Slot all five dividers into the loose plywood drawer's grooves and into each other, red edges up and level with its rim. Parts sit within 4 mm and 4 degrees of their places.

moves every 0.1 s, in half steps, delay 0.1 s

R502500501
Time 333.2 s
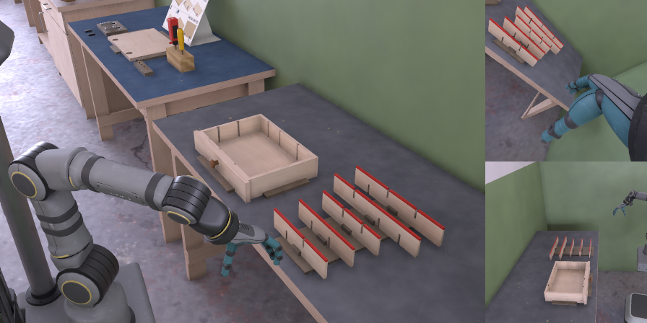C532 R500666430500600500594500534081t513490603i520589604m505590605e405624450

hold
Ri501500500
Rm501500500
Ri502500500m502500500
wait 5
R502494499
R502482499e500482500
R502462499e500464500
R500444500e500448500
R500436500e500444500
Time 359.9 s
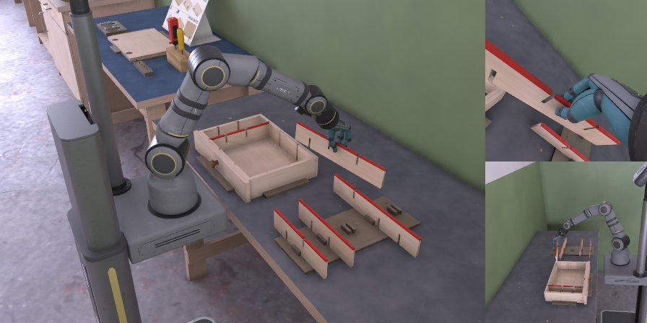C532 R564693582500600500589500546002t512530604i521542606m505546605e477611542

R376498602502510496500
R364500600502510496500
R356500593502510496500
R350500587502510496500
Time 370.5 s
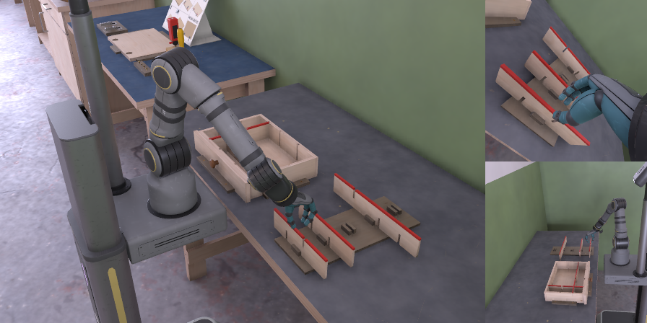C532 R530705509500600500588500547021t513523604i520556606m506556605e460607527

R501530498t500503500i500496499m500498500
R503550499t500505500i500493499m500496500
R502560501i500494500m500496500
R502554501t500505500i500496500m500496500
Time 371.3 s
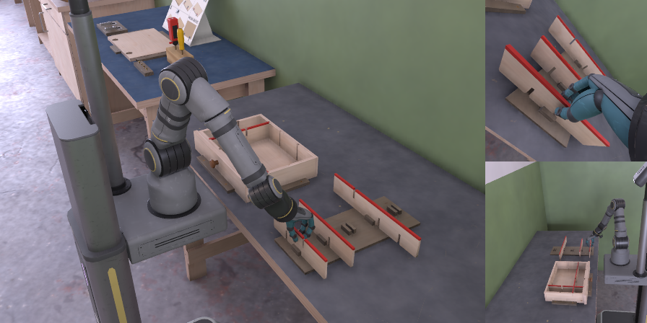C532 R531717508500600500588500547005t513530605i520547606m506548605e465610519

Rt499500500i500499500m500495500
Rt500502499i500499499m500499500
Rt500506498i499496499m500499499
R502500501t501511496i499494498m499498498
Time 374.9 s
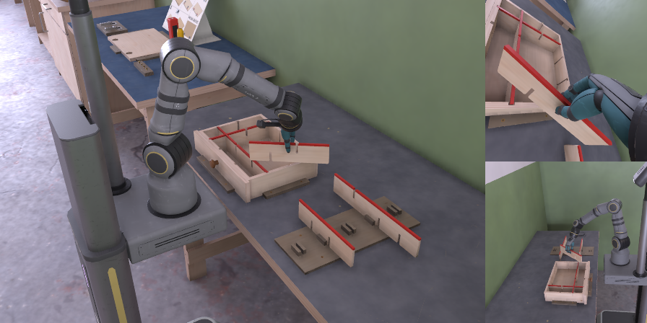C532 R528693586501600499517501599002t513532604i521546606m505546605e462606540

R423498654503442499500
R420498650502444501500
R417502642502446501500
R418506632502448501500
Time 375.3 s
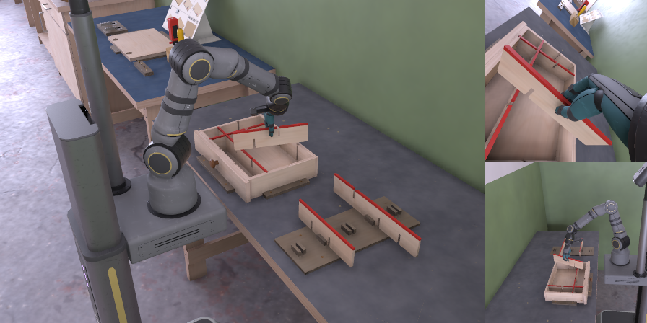C532 R514693614501600500481500598002t513532604i521546606m505546605e470609542

R427514612503456499500
R438520588503464499500
R458520558503476499500
R473516534500486500500
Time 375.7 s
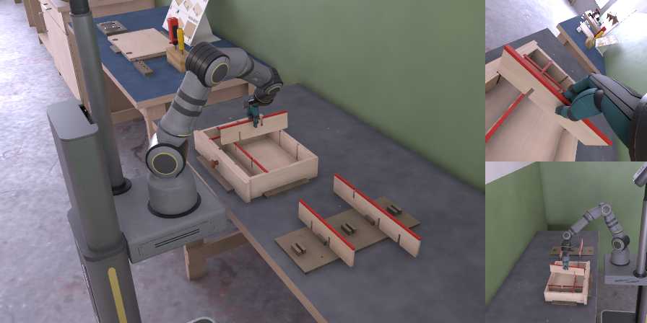C532 R503696630501600501460500592002t513532604i521546606m505546605e478613548

R488508517500494500500
hold
hold
hold
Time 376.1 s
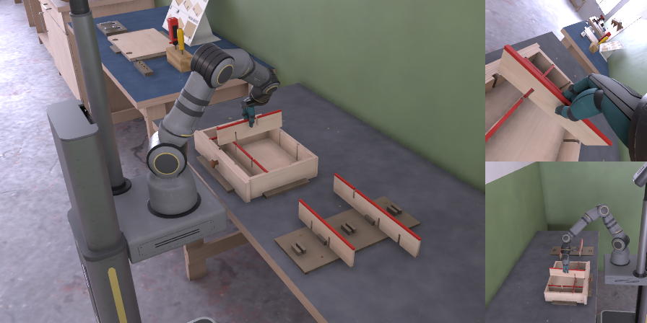C532 R501697632501600501457500590002t513532604i521546606m505546605e480614549

Rt501511496i498492497
hold
R502498496
hold
hold
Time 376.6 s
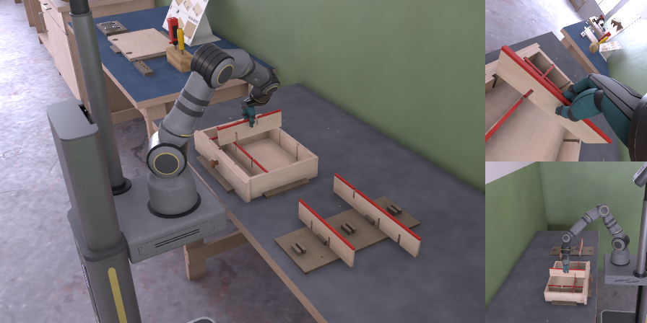C532 R501697632501600501457500590001t512532604i521545606m505546605e480614549

R501498498
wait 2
R502504501501500503500
R502510501500500504500
R502516501
R502520501500500504500
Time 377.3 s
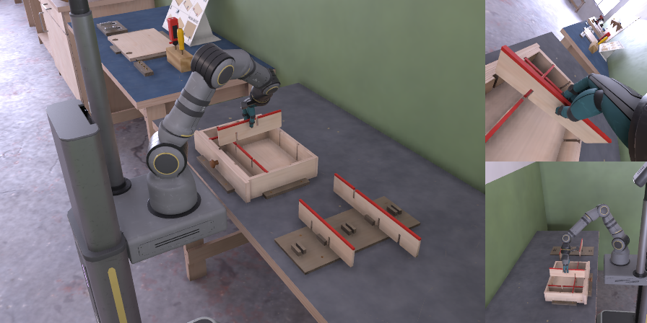C532 R501698632500600501457499590001t512532604i521545606m505546605e481614549

R502520501
R503518499
R501516498
R501514498
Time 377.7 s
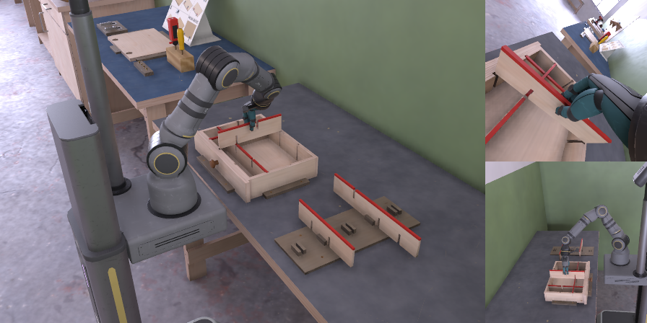C532 R501701632498600501457498590001t512532604i521545606m505546605e483616550

hold
hold
hold
hold
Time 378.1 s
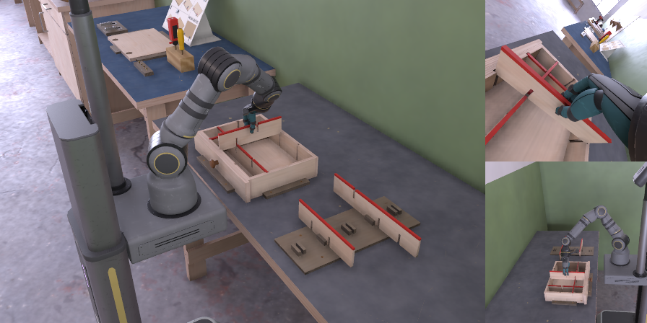C532 R501703632498600501457498590001t512532604i521545606m505546605e484616550

R500510500
R500520500
R502530501
R503532499
R503532499
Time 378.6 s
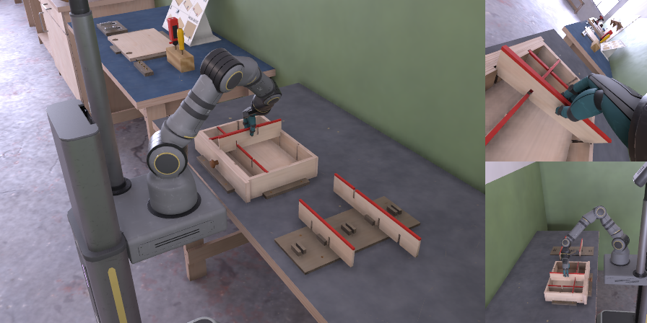C532 R501706632498600501457498590001t512532604i521545606m505546605e485617550

R503530499
R501532498
R501534498
R498534499
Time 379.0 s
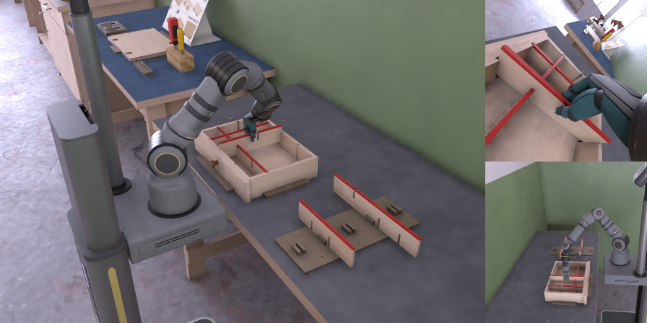C532 R501713632498600501457498590001t512532604i521545606m505546605e489621551

R498530499
R498524499
R501516498t502508498i498494498m500497499
Rt501503499i499498499m500499499
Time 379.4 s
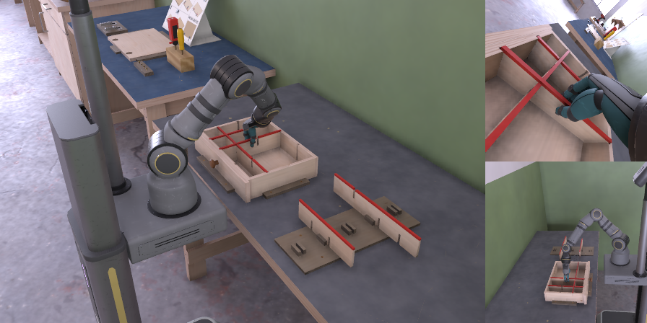C532 R501717632498600501457498590001t512531604i520545606m505546605e491622552

Rt500499500i500501500m500501500
Rt500499500i500502500m500502500
Rt500498500i500502500m500502500
Rt500498500i500503500m500503500
Rt500495500i500507500m500506500
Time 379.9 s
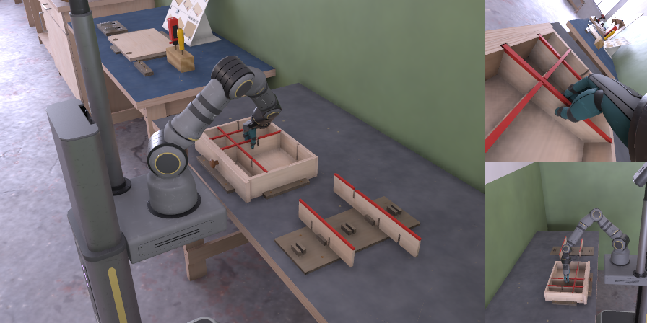C532 R501717632498600501457498590006t512529605i520547606m505548605e492623552

Rt500494500i500509500m500507501
hold
Rm500503500
hold
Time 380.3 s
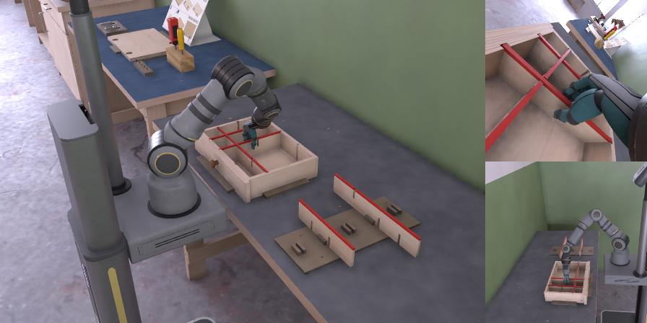C532 R501717632498600501457498590018t512524605i520555606m505555605e492623552

Rt501499500
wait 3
R500486500
R501470498
R502448496
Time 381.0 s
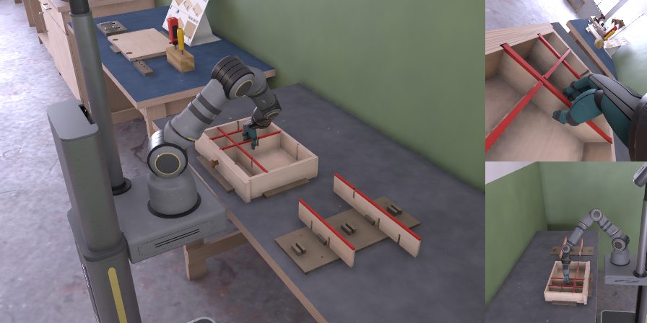C532 R501717632498600501457498590021t513523605i520556606m505556605e491622552

R505432494500502500500
R515424481500508500500
R531426466500516500500
R552444440500526500500
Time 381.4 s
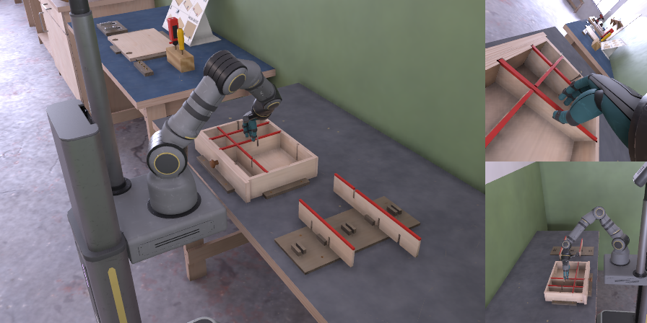C532 R502706631499600501459498591021t513523605i520556606m505556605e484616549

R570464420500536500500
R590482396499546502500
R602492382497554501500
R614498372498558499500
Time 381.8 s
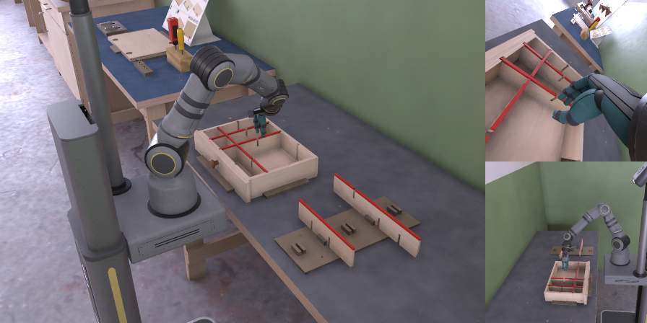C532 R514700618499600502479498598021t513523605i520556606m505556605e478612541

R615500368498560499500
R618500367498562499500
R616500366498562499500
R616500366498562499500
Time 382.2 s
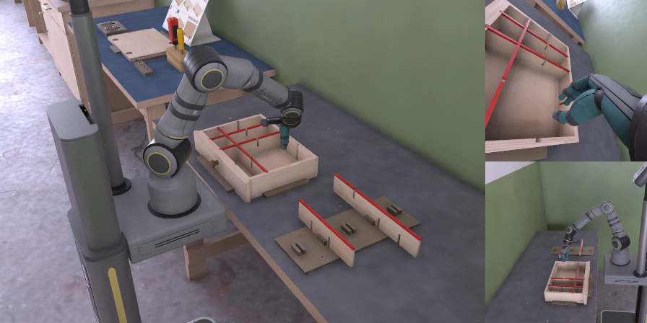C532 R530700599499600501509499600021t513523605i520556606m505556605e476611537

R616500366498560499500
R616500366498562499500
R616498366498562499500
R615500368498562499500
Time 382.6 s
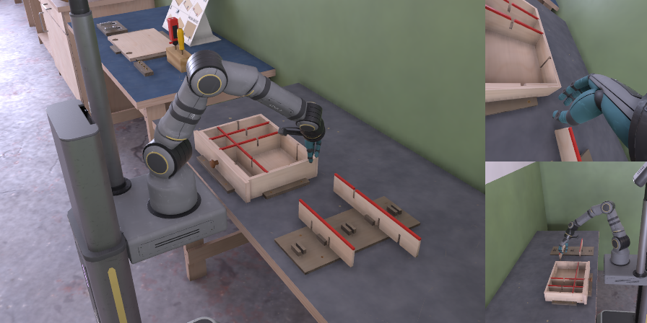C532 R552700575500600501546500589021t513523605i520556606m505556605e479613531

R615500368498560499500
R614504372498558499500
R608510380498556499500
R594520396498550499500
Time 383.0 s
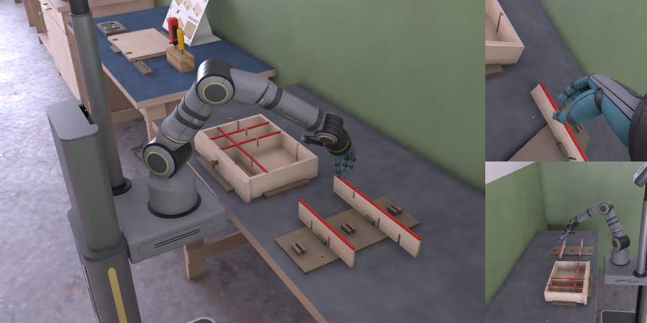C532 R571700553499600500573500568021t513523605i520556606m505556605e485618528

R577526414498542499500
R557526438499530497500
R538522460499520497500
R520514481
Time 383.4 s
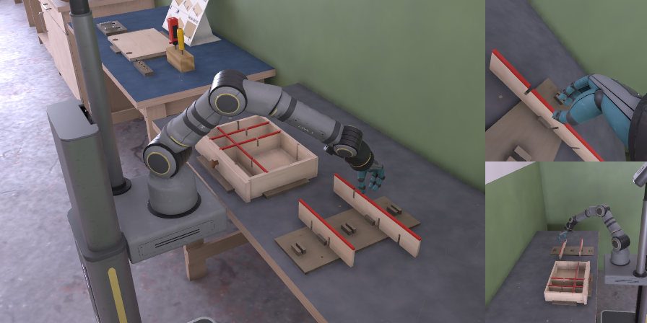C532 R582703540499600500586501551021t513523605i520556606m505556605e491623527

R509506491
hold
hold
hold
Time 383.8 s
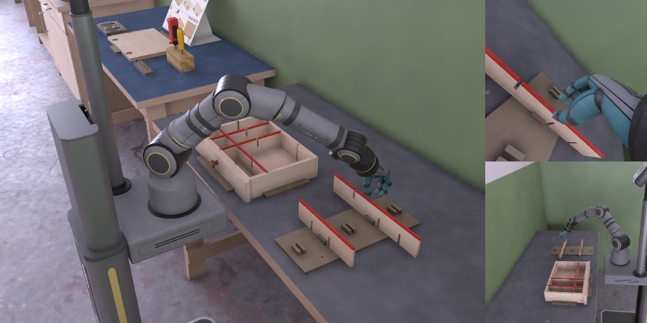C532 R585705538500600500588500547021t513523605i520556606m505556605e492625527

hold
hold
R501500503
hold
hold
R499500502
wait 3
R500512500
R501528498t500503500i500496500m500498500
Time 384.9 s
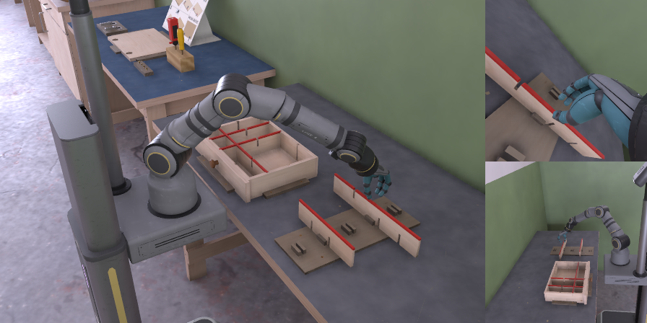C532 R585705538500600500588500548021t513523605i520556606m505556605e492624527

R501550498501502503500t500506500i500493500m500496500
R501560498
R500556500t500505500i500493499m500495500
R500540500t500505500i500493499m500495500
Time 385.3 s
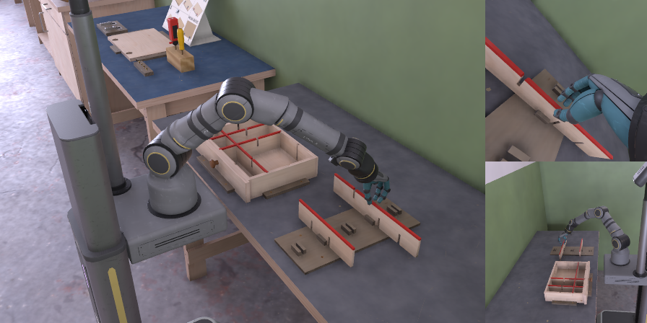C532 R585712538499600500588500547012t513527605i520551606m505553605e494627526

R500522500t500505500i500494500
R500512500t500505500i500495500m500495500
Rt500500499i499500500m500495500
Rm500495500
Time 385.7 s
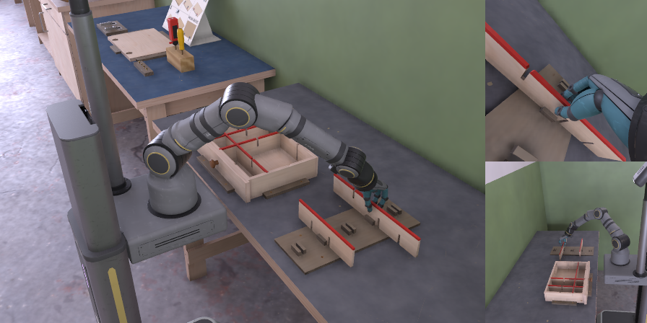C532 R585717538499600500588501547003t513531605i521546606m505547605e496629525

Rt500505499i499496499m500500499
Rt500510498i499494499m500499499
Rt501515496i499492498m500497498
Rt501514495i498492497m500495497
